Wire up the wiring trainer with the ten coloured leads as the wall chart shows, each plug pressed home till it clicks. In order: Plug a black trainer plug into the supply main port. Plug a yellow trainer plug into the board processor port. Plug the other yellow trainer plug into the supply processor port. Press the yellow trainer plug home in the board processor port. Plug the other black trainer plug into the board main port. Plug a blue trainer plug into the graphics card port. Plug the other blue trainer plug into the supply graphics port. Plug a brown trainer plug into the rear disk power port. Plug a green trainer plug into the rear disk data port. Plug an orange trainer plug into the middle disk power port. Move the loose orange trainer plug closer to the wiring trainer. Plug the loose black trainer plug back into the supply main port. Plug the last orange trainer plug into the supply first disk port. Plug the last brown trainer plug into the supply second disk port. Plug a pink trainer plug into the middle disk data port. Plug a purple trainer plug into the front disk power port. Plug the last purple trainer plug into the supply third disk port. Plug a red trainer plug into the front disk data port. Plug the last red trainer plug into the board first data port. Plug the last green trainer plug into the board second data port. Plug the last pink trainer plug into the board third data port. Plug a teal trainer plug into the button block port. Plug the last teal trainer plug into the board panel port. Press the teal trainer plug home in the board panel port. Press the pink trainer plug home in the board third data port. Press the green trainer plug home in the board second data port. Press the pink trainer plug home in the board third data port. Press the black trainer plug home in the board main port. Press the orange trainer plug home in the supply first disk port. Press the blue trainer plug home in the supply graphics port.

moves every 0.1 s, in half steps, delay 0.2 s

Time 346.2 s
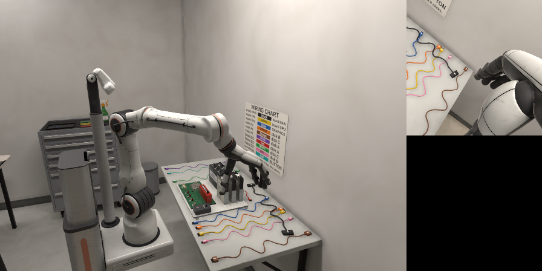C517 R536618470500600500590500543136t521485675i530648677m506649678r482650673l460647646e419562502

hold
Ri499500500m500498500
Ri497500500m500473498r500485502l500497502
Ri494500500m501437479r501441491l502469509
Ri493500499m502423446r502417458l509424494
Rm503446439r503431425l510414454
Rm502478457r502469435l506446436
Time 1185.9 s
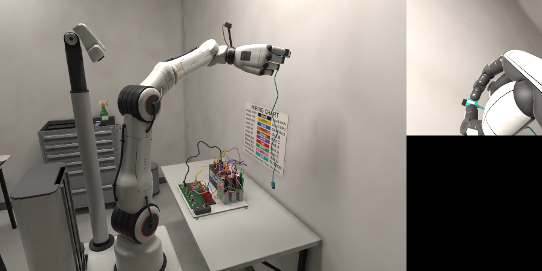C517 R578498505592514538538502408001t528550654i529580656m509564589r485561579l469560572e455530430

hold
hold
hold
hold
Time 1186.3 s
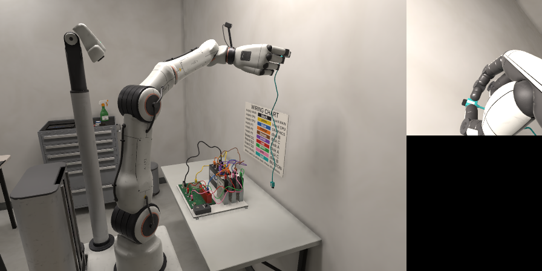C517 R578498505592514538538502408001t528550654i529580656m509564589r485561579l469560572e455530430

hold
hold
hold
hold
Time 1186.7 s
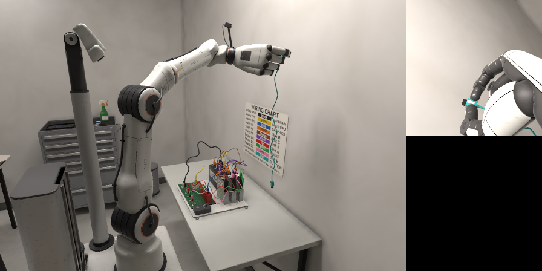C517 R578498505592514538538502408001t528550654i529580656m509564589r485561579l469560572e455530430

hold
hold
hold
hold
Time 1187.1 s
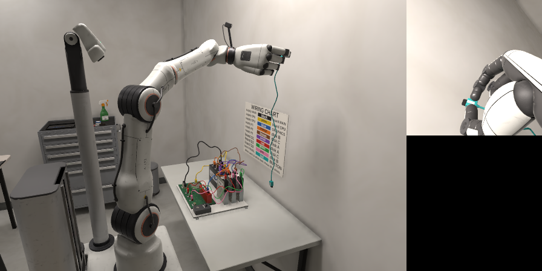C517 R578498505592514538538502408001t528550654i529580656m509564589r485561579l469560572e455530430

hold
hold
hold
hold
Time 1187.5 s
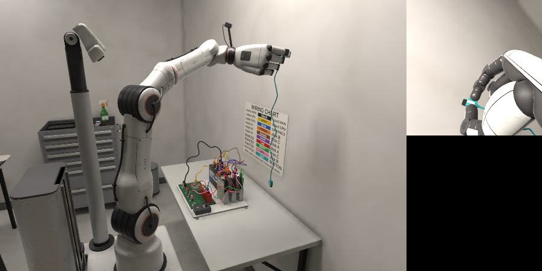C517 R578498505592514538538502408001t528550654i529580656m509564589r485561579l469560572e455530430

hold
hold
hold
R499502494499494502500
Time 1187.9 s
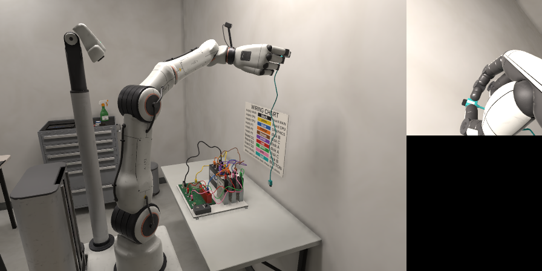C517 R578498505592514538538502408001t528550654i529580656m509564589r485561579l469560572e455530430

R501508493499488502500
R500512490499482504500
R502518491498478506500
R502522488495470506500
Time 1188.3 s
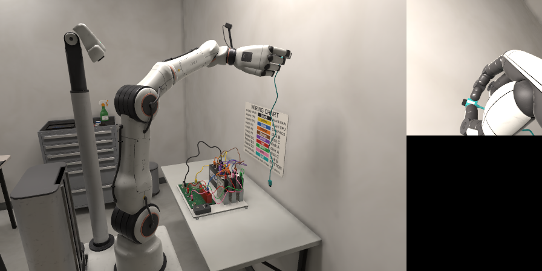C517 R579500505589515543543502410001t528550654i529580656m509564589r485561579l469560572e453529427

R502528488495466506500
R501530486495462506500
R502532488494460508500
R502530488492462507500
